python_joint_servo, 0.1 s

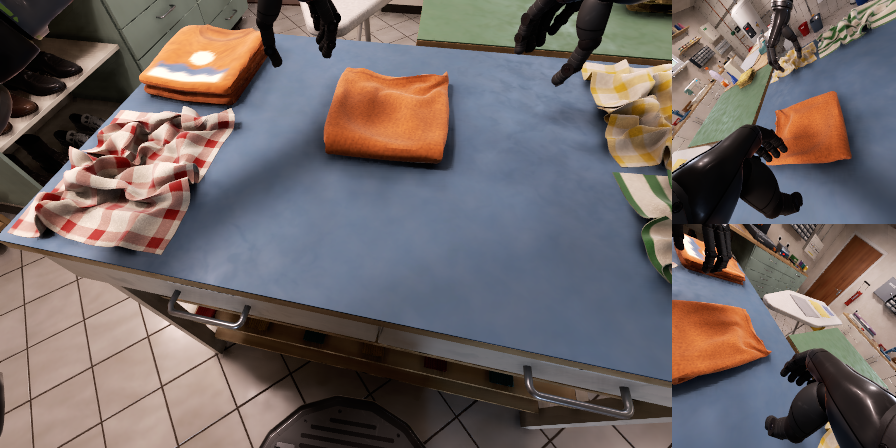R joints 123 45 -101 84 99 -55 10, 638 -201 988, 8 4 -100, 87 49 9, 59, tips 15 10 124, 21 84 125, 3 84 125, -13 85 122, -28 87 109. L joints 111 35 -81 69 110 -73 -28, 623 140 988, 2 -1 -100, -44 90 -2, 59, tips 15 -10 124, 21 -84 125, 4 -84 125, -12 -84 122, -28 -86 109. Torso joints 171. Base. Head 9 46. Camera 162 12 1238, 55 10 -83, 15 -99 -3
right.servo_j([2.152, 0.792, -1.764, 1.463, 1.721, -0.966, 0.171])
right.gripper.move(0.059)
right.move_thumb(0.015, 0.010, 0.124)
right.move_index(0.021, 0.084, 0.125)
right.move_middle(0.003, 0.084, 0.125)
right.move_ring(-0.013, 0.085, 0.122)
right.move_little(-0.028, 0.087, 0.109)
left.servo_j([1.933, 0.610, -1.414, 1.212, 1.919, -1.266, -0.497])
left.gripper.move(0.059)
left.move_thumb(0.015, -0.010, 0.124)
left.move_index(0.021, -0.084, 0.125)
left.move_middle(0.004, -0.084, 0.125)
left.move_ring(-0.012, -0.084, 0.122)
left.move_little(-0.028, -0.086, 0.109)
torso.move(0.171)
base.move(0.000, 0.000, 0.000)
head.move(0.151, 0.798)

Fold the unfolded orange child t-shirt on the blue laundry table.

right.move_middle(0.004, 0.084, 0.125)
left.servo_j([1.923, 0.552, -1.387, 1.144, 1.966, -1.358, -0.643])
left.gripper.move(0.058)
left.move_index(0.021, -0.083, 0.125)
head.move(0.148, 0.798)
